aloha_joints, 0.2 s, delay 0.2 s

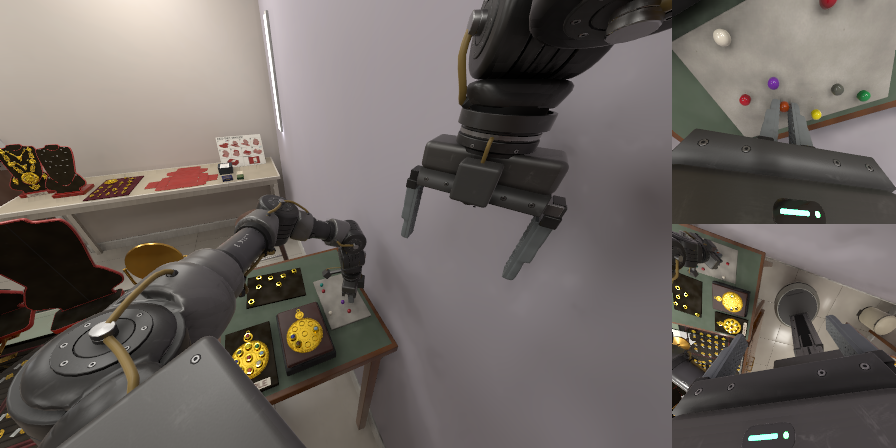R joints 158 -10 -117 90 -39 66 -154, 380 75 539, 0 0 -100, 0 -100 0, 110. L joints 79 36 -109 74 -60 -2 64, 574 344 23, 4 -2 -100, 90 44 3, 13. Torso joints 882. Base. Camera 119 56 716, 65 52 -56, 62 -78 0
[1.375, 0.634, -1.899, 1.290, -1.053, -0.042, 1.124, 0.12, 2.760, -0.180, -2.043, 1.567, -0.684, 1.154, -2.692, 1.00, 0.882, 0.000, 0.000, 0.000]

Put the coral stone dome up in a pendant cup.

[1.389, 0.643, -1.894, 1.313, -1.068, -0.045, 1.135, 0.00, 2.760, -0.180, -2.042, 1.568, -0.684, 1.153, -2.692, 1.00, 0.882, 0.000, 0.000, 0.000]
